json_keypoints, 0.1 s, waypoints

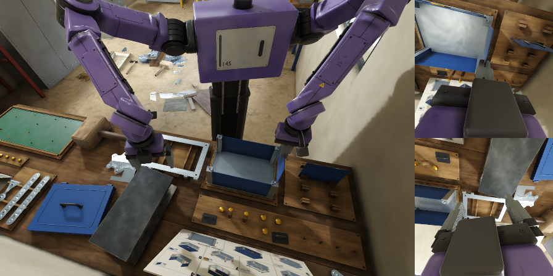R 468 -331 242, 0 0 -100, 0 -100 0, 94. L 441 99 196, 1 0 -100, 34 94 0, 1. Base. Camera 797 -169 765, -62 2 -78, 8 100 -4
{"right": {"points": [467.5, -331.1, 361.5, 467.5, -274.2, 241.5, 467.6, -388.2, 241.6]}, "left": {"points": [440.1, 99.2, 315.9, 444.7, 108.7, 195.9, 437.7, 89.3, 195.9]}, "base": [0.0, 0.0, 0.000]}

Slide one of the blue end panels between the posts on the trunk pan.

{"right": {"points": [468.4, -330.4, 361.7, 467.5, -273.3, 241.8, 467.6, -387.3, 241.6]}, "left": {"points": [441.1, 99.4, 296.6, 444.7, 108.5, 176.6, 438.0, 89.6, 176.6]}}
